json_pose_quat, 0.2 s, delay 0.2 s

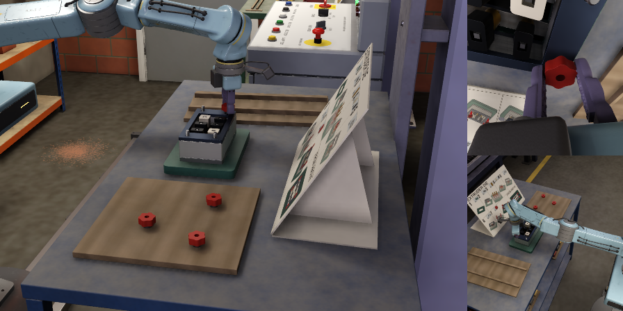R 778 23 97, 0 1 -100, -46 89 0, 29. Base. Camera 1025 -1317 615, -16 89 -43, 98 18 0
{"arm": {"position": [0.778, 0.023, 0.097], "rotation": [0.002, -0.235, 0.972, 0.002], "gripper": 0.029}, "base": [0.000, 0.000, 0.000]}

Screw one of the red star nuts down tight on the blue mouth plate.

{"arm": {"position": [0.768, 0.021, 0.096], "rotation": [0.000, 0.096, 0.995, 0.002], "gripper": 0.000}}
